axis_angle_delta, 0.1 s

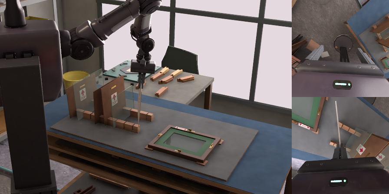R 283 -523 229, 4 9 -99, 23 97 10, 1. L 428 119 443, 0 0 -100, 0 -100 0, 110. Base. Camera -1498 -44 1005, 88 -25 -41, -27 -96 0

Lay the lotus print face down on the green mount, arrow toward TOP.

right position: -1.2 -0.6 0.0; rotation: -0.03 -0.04 1.00 9.5; gripper: 0.0
left position: -0.1 0.0 0.0; rotation: -0.56 -0.83 -0.08 0.1
base: 0.0 0.0 0.0
